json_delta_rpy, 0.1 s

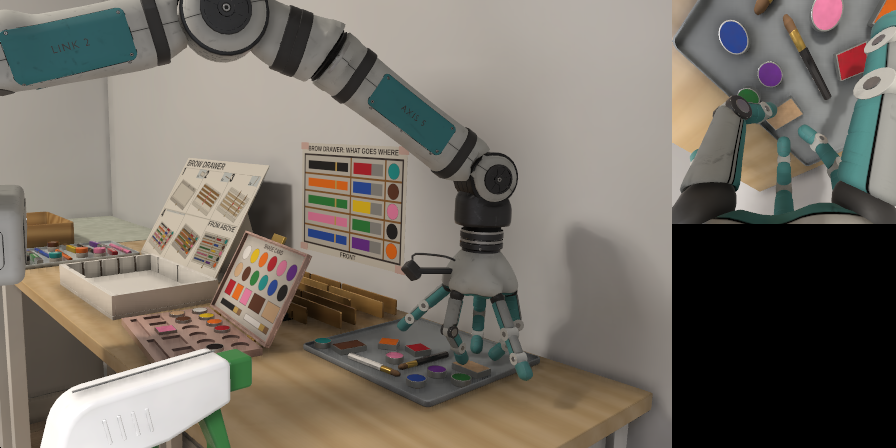R 742 -138 37, 0 0 -100, 98 19 0, 38, tips 0 -27 147, 113 -37 129, 16 22 147, -16 22 147, -109 -35 133. Base. Camera 178 -809 347, 44 88 -15, 90 -44 2

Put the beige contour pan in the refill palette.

{"arm": {"position": {"x": -0.2, "y": -0.2, "z": -3.4}}}
